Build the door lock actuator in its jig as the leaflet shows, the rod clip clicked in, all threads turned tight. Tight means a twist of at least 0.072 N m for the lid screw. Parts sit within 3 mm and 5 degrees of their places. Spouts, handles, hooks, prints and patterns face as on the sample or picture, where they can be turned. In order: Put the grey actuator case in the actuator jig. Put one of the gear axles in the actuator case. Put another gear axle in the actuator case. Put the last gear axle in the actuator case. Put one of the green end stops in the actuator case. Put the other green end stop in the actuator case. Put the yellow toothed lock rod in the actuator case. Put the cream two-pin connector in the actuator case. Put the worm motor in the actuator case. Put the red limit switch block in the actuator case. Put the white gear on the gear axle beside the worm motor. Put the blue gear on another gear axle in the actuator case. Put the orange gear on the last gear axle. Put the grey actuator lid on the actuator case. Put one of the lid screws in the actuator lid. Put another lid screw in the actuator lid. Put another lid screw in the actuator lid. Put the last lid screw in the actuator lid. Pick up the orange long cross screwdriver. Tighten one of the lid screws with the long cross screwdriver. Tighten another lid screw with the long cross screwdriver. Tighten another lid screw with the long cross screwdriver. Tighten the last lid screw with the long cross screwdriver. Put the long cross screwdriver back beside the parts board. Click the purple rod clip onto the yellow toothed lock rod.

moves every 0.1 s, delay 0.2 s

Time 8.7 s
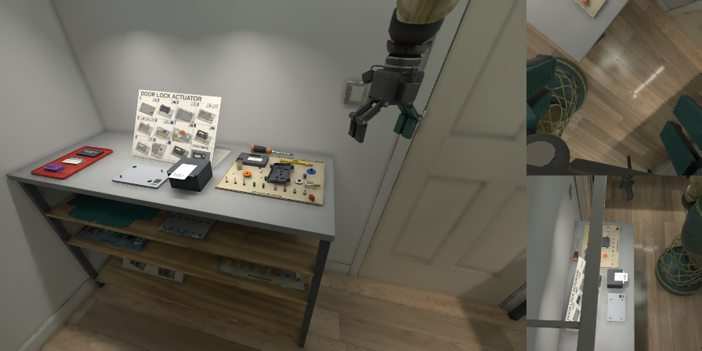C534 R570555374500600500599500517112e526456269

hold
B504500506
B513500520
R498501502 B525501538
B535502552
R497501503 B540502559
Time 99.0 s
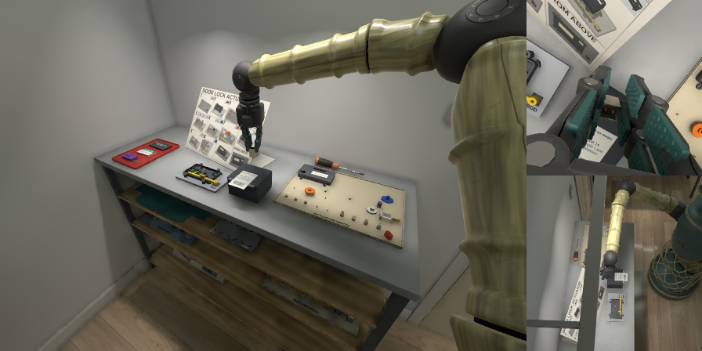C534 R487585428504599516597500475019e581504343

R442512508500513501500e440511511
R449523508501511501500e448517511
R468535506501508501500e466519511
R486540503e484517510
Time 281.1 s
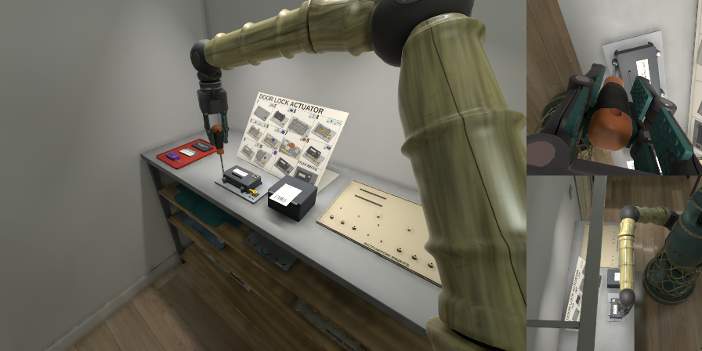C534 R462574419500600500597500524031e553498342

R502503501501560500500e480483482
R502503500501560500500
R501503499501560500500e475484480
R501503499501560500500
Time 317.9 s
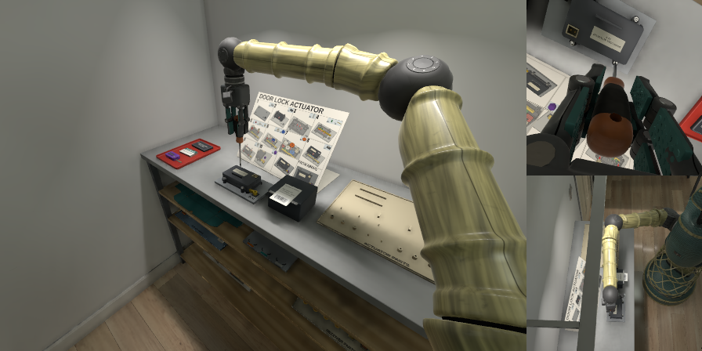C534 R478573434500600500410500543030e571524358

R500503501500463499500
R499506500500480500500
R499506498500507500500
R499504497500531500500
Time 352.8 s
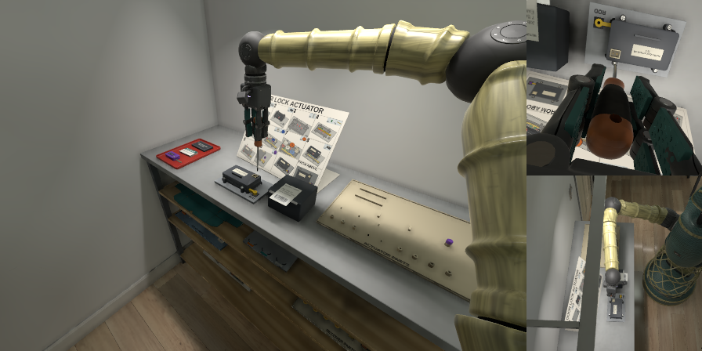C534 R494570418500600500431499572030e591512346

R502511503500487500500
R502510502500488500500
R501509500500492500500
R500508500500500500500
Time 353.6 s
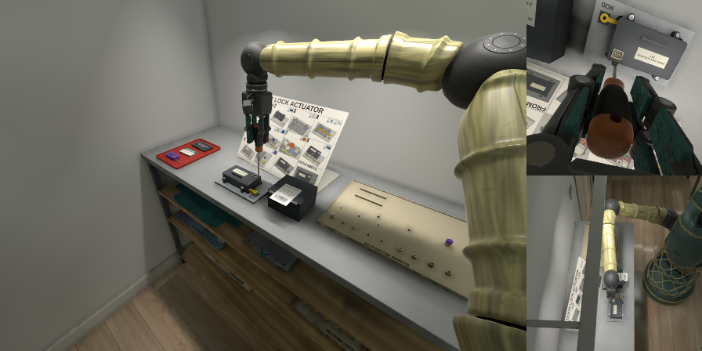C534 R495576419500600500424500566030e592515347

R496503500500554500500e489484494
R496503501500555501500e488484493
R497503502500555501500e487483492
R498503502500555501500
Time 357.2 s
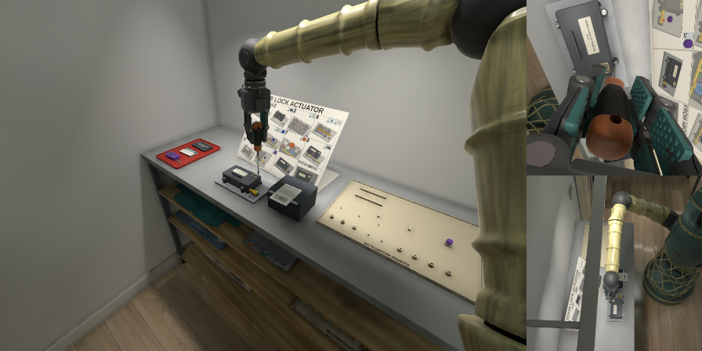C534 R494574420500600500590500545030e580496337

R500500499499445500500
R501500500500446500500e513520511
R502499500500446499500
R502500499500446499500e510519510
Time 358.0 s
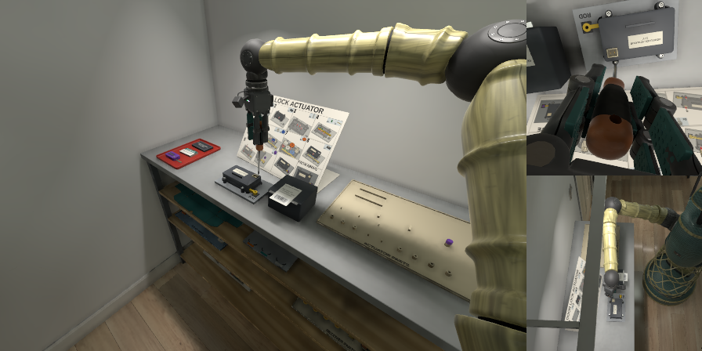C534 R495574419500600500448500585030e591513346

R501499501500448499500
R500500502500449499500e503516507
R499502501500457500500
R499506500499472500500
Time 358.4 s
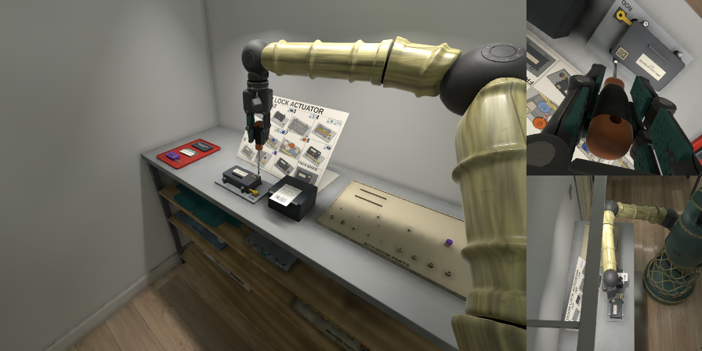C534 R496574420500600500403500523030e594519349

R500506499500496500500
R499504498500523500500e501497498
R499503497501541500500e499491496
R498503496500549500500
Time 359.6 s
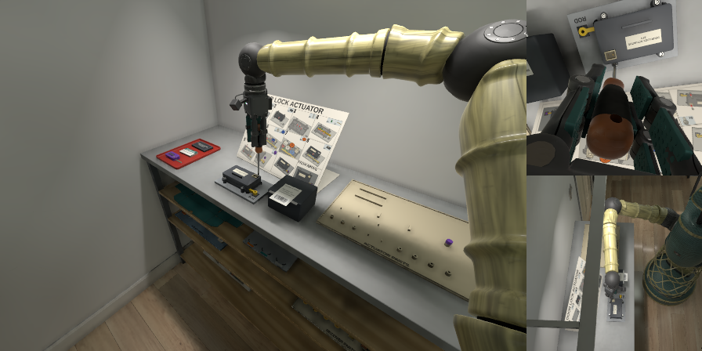C534 R494576419500600500474500597030e589511346

R498503502500557501500
R499503503500557501500e486483491
R500503503500558501500
R500503503500558501500e484483489
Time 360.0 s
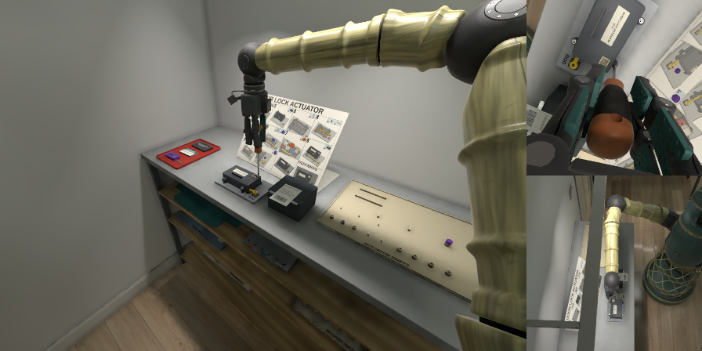C534 R493576420500600500553500585030e584503342

R501503502501558500500
R501503502501558500500e482481488
R502503501501559500500
R502503500501560500500e478480485
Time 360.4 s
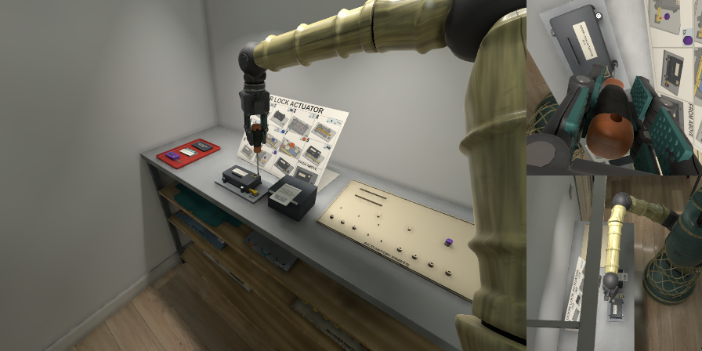C534 R494576421500600500599500516030e576494337

R501503499501562500500
R501503499500562500500
R500503499500561500500e469482483
R500503499500552500500
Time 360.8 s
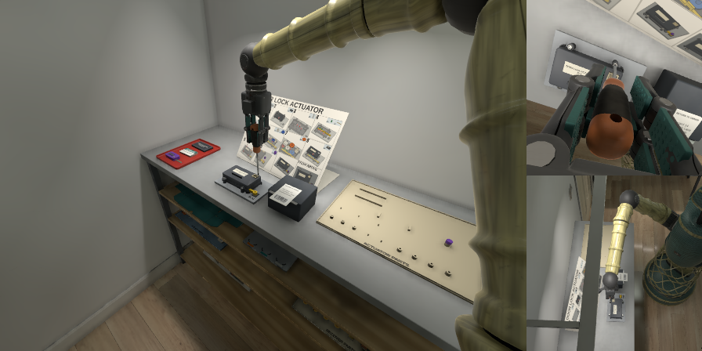C534 R495576421500600500575500434030e567486330

R500503500501528500500
R500503500500510500500
hold
hold
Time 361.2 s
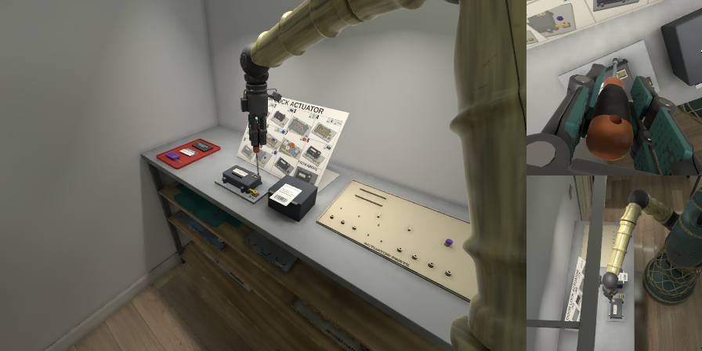C534 R495576421500600500517500401030e556480325

R500501500500498500500
R499499500500495500500
R499495500500488500500
R499493499500479500500e515504504
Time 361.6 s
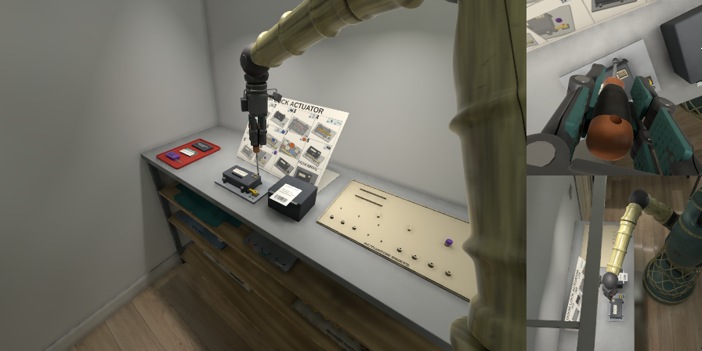C534 R495576421500600500517500401030e556480325

R499494499500463500500e524510510
R499498499500448500500e529515514
R499500499499441500500
R499499498499441500500e528520516
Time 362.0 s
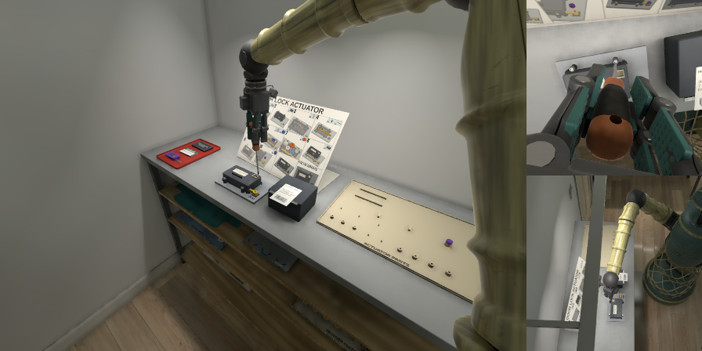C534 R494574421500600500549500413030e562482327

R499499498500442500500
R500501498500443500500e524520515
R500500498499442500500
R500500499499443500500e519521514
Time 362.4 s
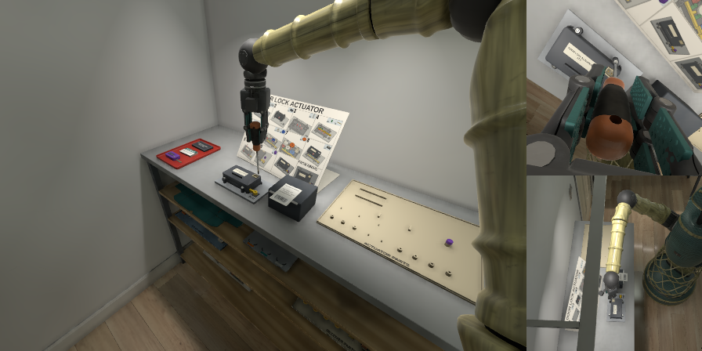C534 R494574420500600500598500481030e574490333

R500500499499444500500
R500500498500443500500e517521512
R501500498500444500500
R502500499500445500500e514520511
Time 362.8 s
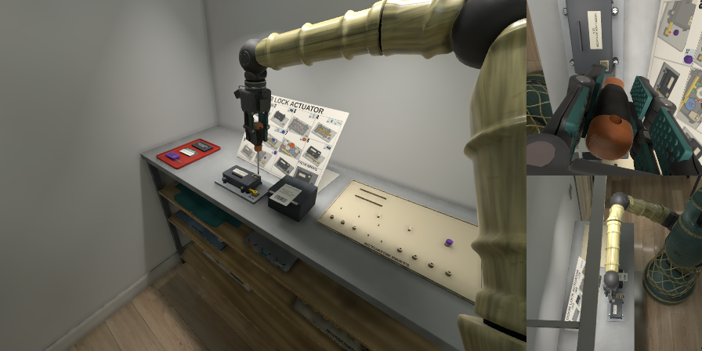C534 R494574420500600500584500554030e582499339

R501500500499445499500
R501501500499445499500e510520511
R500500500500445500500
R501500500500446500500e509518509
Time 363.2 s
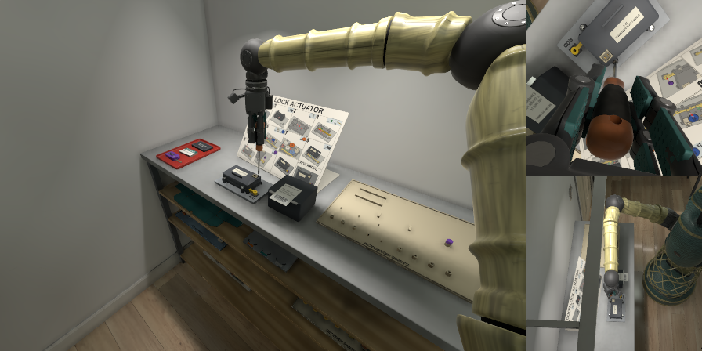C534 R495574419500600500507500600030e588507343

R501499500499446500500
R500500501499447500500e506517508
R500500501500447500500
R501500501500448500500e505516507
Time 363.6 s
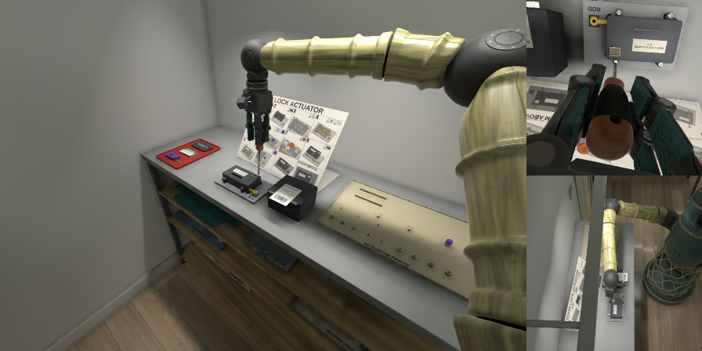C534 R496574419500600500440500580030e592515347

R500500501500448499500
R499503502500457499500e502514507
R499506500500472500500
R500506499500496500500
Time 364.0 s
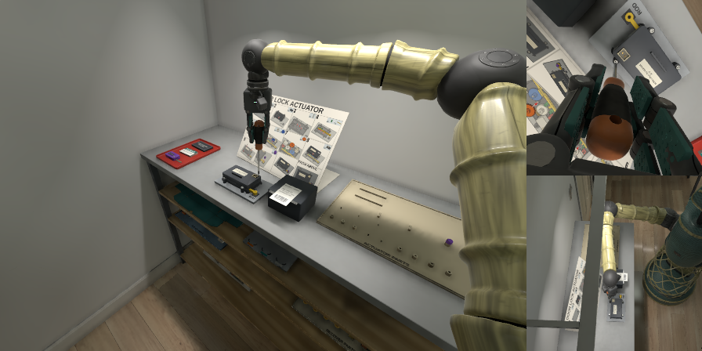C534 R496574420500600500400500504030e594521350

R500505498500523500500
R499503497500541500500e498490495
R498503496500549500500
R497503497500552500500e495487494
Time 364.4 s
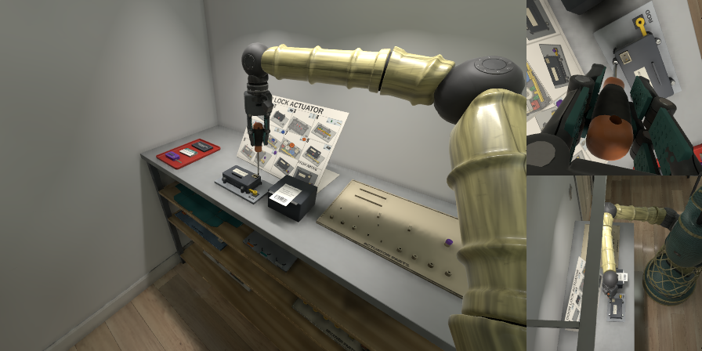C534 R496576420499600500400499495030e595523351

R496503497499554500500
R496503498499555501500e492486495
R496503500499555501500e492486495
R497503501499555501500e490486494
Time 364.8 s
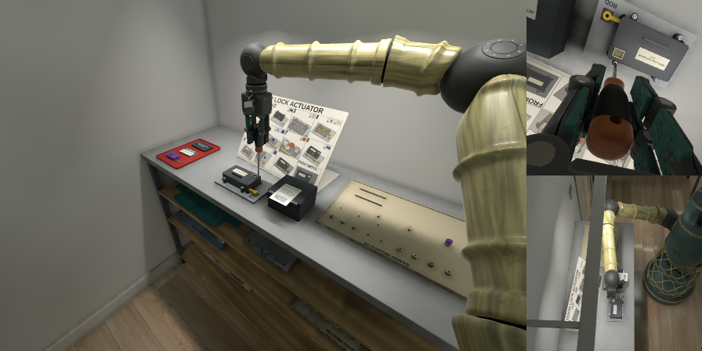C534 R495576419500600501424500564030e592516348

R497503501500555501500
R497503501500555501500e489484493
R498503502500556501500
R499503503500556501500e487483492
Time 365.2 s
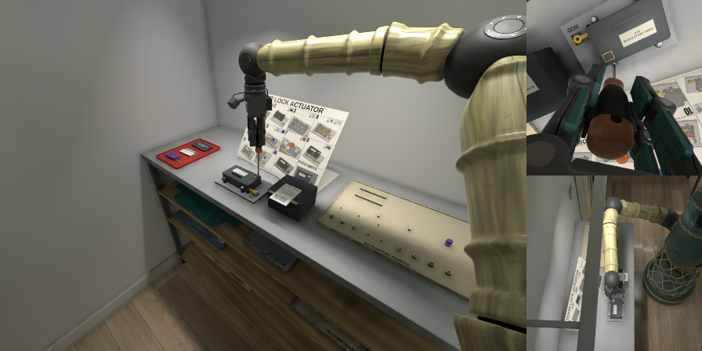C534 R494576419500600500494500600030e588509345

R499503503500557500500
R499503503500557500500e485483491
R500503502500557500500
R501503502501557500500e484481488
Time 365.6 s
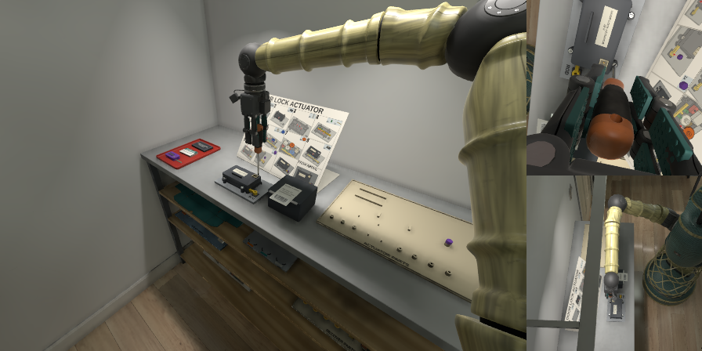C534 R494576420500600500570500571030e582501341

R502503501501559500500
R502503501501560500500e480480486
R502503500500560500500
R501503499500560500500e474480484
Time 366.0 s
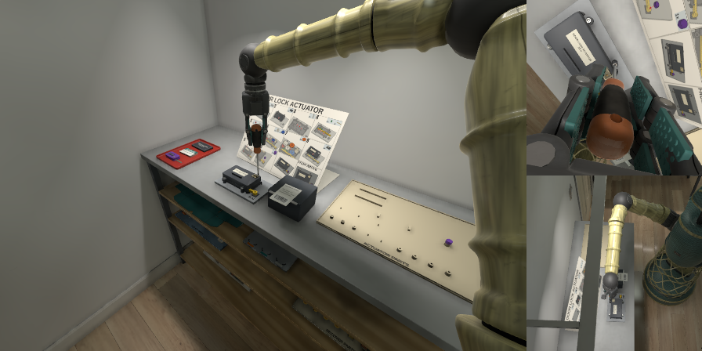C534 R494576421500600500600500495030e576493336

R500503499500561500500
R499503499500560499500e468481484
R499503499500551499500
R500503500500529500500
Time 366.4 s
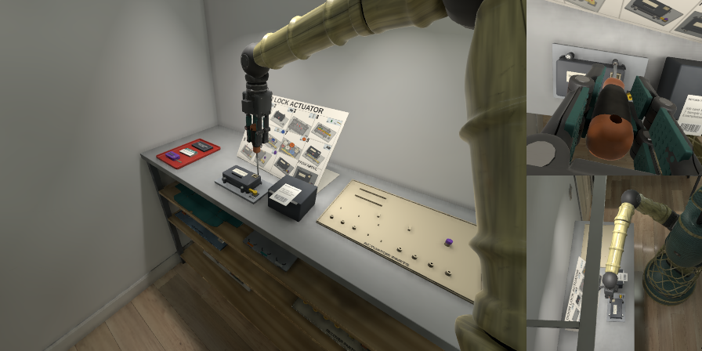C534 R495576421499600500559500419030e565485329

hold
R500503500500502500500
R500503500
hold
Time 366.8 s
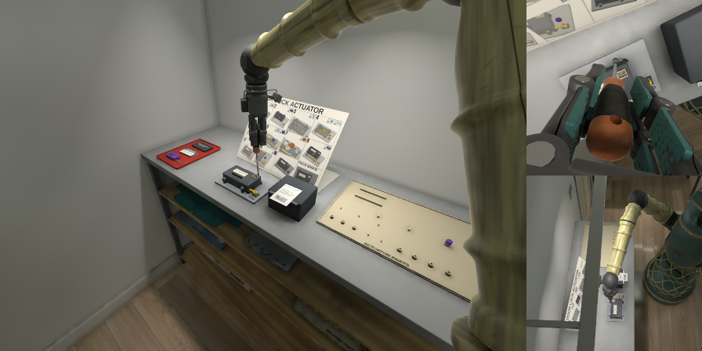C534 R495576421500600500516500401030e558481325

R500502500500499500500
R500500500500497500500
R500498500500493500500
R499494500500486500500e511504504
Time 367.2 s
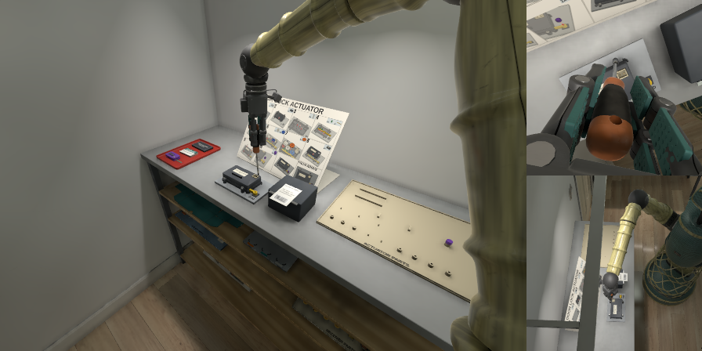C534 R495576421500600500516500401030e557480325

R499492500500474500500e517507507
R499495499500457500500e523512511
R499499498499445500500e528517515
R499500498499442500500
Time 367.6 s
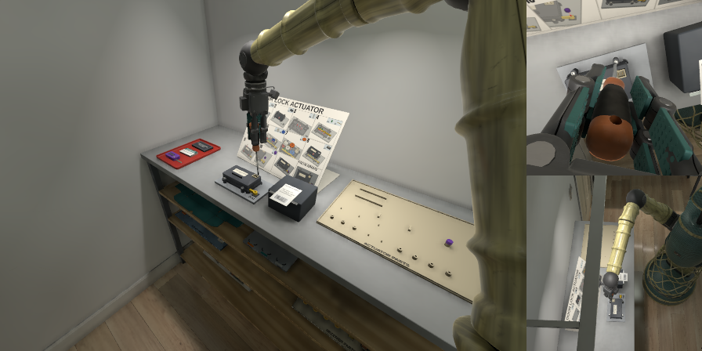C534 R494575421500600500538500407030e561482327

R499500498499441500500e527520516
R499499498500441500500
R500500499500443500500e523521514
R500500498499443500500
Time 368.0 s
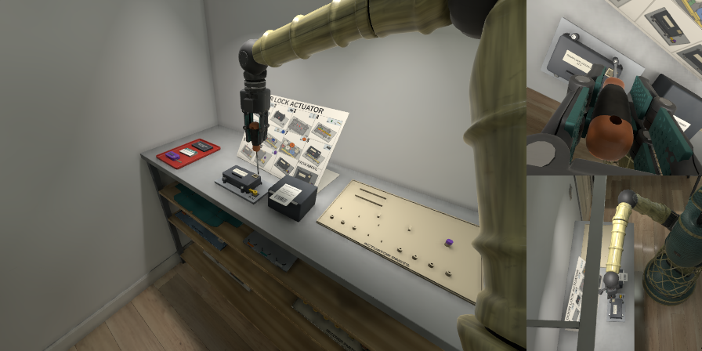C534 R494574420500600500595500468030e573490333

R501500499499444500500e518521513
R501500499499444500500
R501500499500445500500e516520512
R500500499500446500500
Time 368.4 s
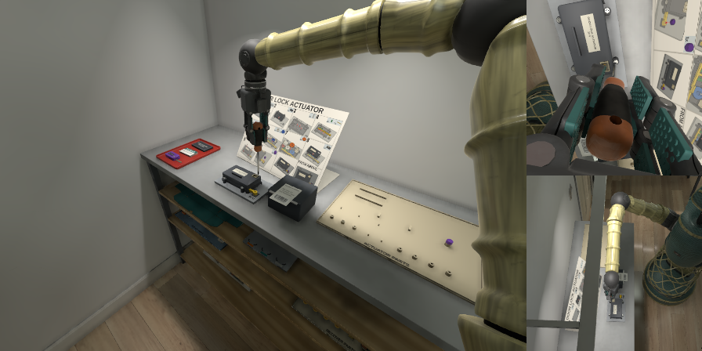C534 R494574419500600500587500550030e582498338

R501501499500445499500e512520511
R501500499500446499500
R501500500499445500500e510519510
R501500500499446500500
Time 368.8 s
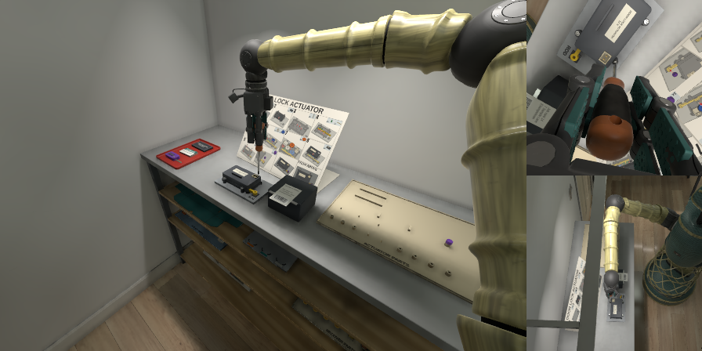C534 R495574419500600500523500597030e588507343

R501501501499446500500e508519509
R501500501500447500500
R500500501500447500500e505517508
R500499501500447499500
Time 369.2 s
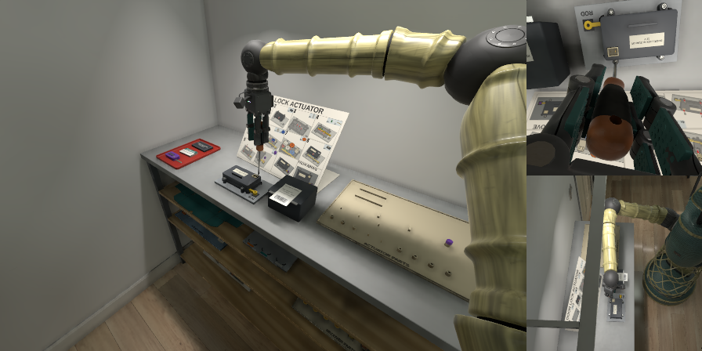C534 R496574419500600500444500583030e592514347

R500500502500447499500e503516508
R499500501500449500500
R499503501499460500500
R500506500500476500500
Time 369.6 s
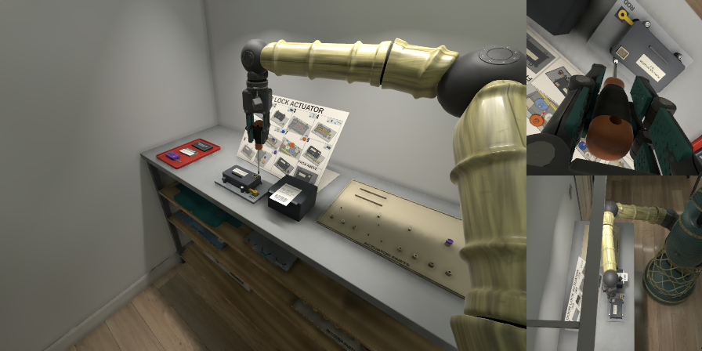C534 R496574420500600500402500518030e594521350

R499506499500502500500e502504502
R500504497500528500500e501498499
R499503497500543500500e499490495
R498503496500550500500
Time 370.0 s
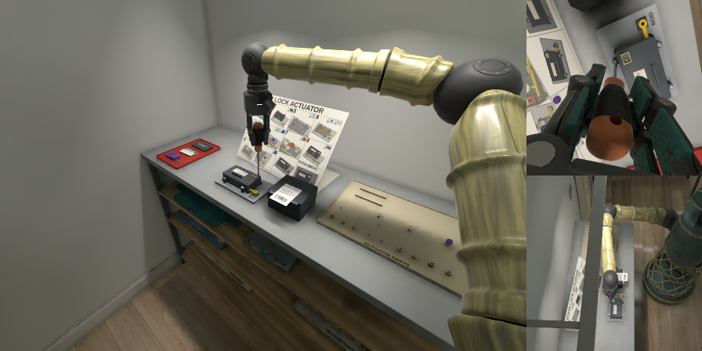C534 R496576420500600500402500480030e595524352

R497503496500553500500e494486494
R496503497499554500500e494487494
R496503499499554501500e492486495
R497503500499554501500e492486494
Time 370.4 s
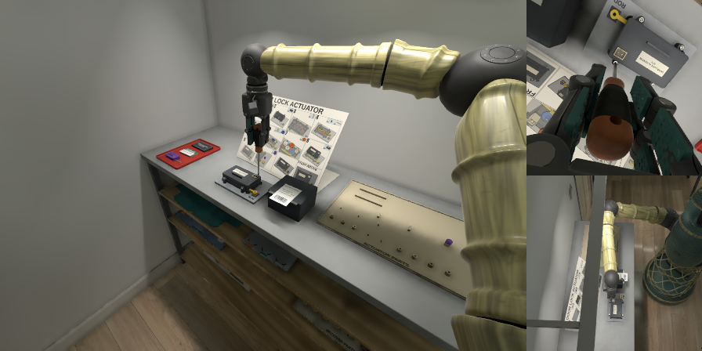C534 R495576419500600501415499552030e594519349

R497503501499555501500
R497503501500555501500e490484493
R497503501500555501500
R498503502500556501500e490484492
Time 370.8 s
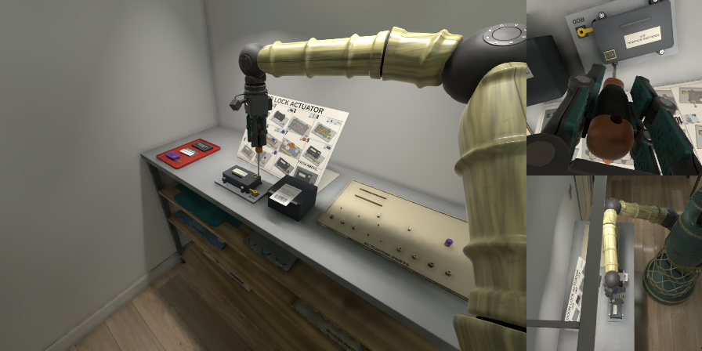C534 R494576419500600500478500597030e590512346

R499503502500557501500
R499503502500557501500e488483490
R499503502500558500500
R500503502500557500500e485482490
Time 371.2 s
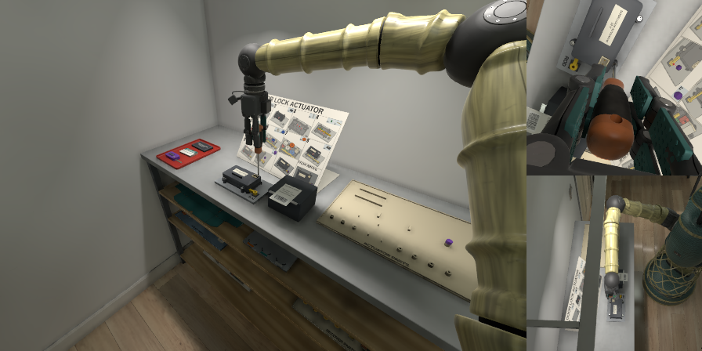C534 R494576420500600500557500582030e585504342

R501503502500558501500
R502503502500558501500e483481488
R501503501500558500500
R500503500500558499500e478481486
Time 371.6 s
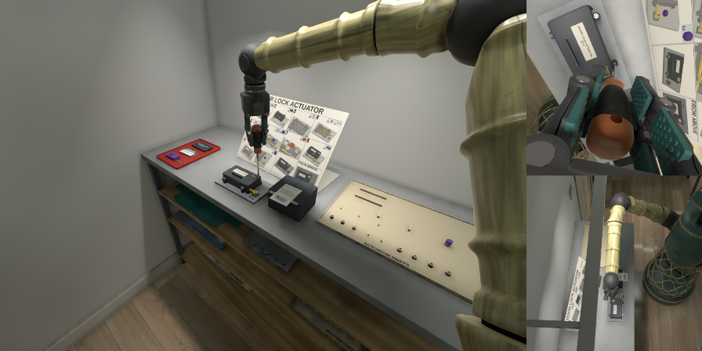C534 R494577421500600500599500512030e578496338

R500503499501559499500
R500503498501560500500e473480483
R500503499500560500500
R499503500500550500500
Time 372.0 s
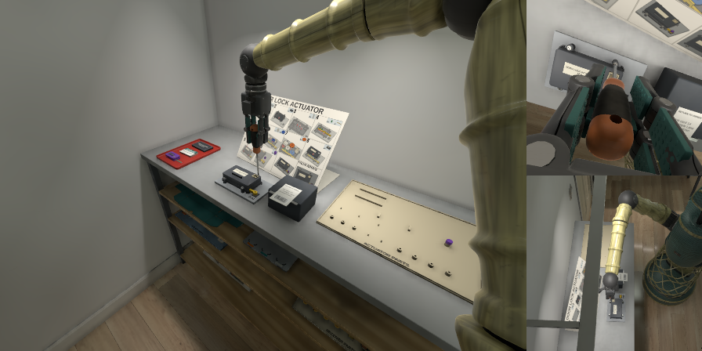C534 R495577421500600500574500432030e569487331

R499503500500527500500e486493494
hold
hold
hold
